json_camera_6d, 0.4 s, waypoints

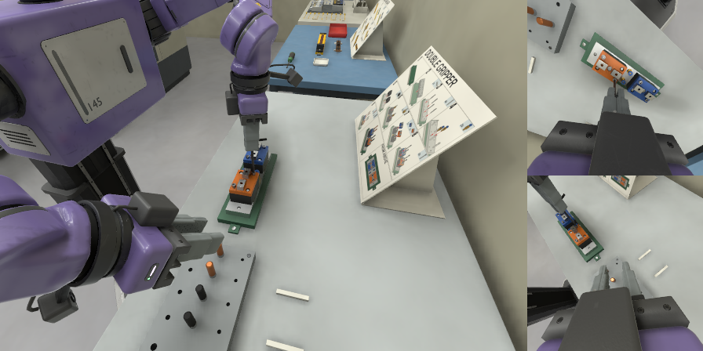R -81 81 331, 49 17 86, 72 47 -50, 26. L -27 -70 529, -2 74 67, -18 -67 72, 4. Base. Camera 471, 0 -73 -68
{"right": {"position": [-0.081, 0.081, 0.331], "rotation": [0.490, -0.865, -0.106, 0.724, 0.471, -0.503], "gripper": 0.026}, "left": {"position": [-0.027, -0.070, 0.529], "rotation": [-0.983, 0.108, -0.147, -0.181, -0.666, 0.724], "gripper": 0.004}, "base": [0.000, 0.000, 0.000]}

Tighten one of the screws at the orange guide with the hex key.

{"right": {"position": [-0.081, 0.080, 0.331], "rotation": [0.490, -0.865, -0.106, 0.724, 0.471, -0.503], "gripper": 0.026}, "left": {"position": [-0.027, -0.068, 0.531], "rotation": [-0.593, -0.568, 0.570, 0.805, -0.401, 0.437], "gripper": 0.000}, "base": [-0.001, 0.000, 0.001]}
